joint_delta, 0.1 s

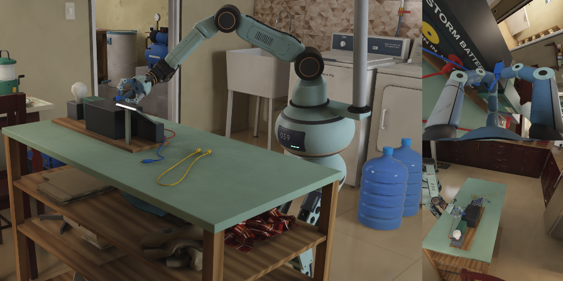R joints 48 51 79 103 53 -70, 601 -423 125, 91 10 -40, 29 -85 45, 8, tips 0 -4 134, 20 12 131, -7 5 133. Torso joints 255. Base. Camera 1652 1353 565, -63 -73 -28, -76 65 3

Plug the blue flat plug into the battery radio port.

R508558504653638369492t500503497i501500501m504497498
